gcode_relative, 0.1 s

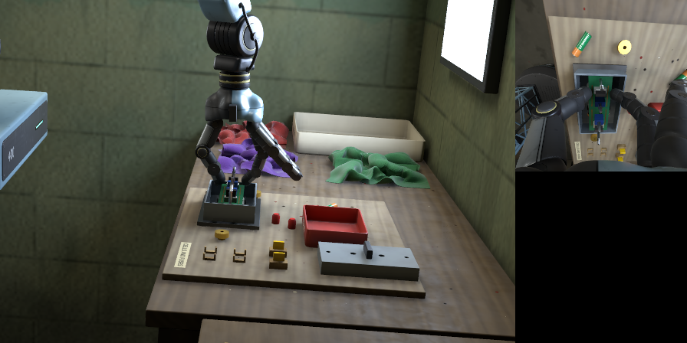R 512 386 880, 6 0 -100, 100 -7 6, 31, tips 0 -29 176, 30 119 162, 0 26 178, -30 123 158. Camera 444 -1261 1326, 7 96 -26, 100 -5 7

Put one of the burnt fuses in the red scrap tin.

G91 G1 X0.0 Y0.0 Z0.0 A0.0 B0.0 C0.0 S26.4
M100 (thumb) 0.0 -0.7 1.0
M100 (index) 0.0 1.4 -1.2
M100 (middle) 0.0 3.7 2.3
M100 (ring) 0.0 1.0 -0.9
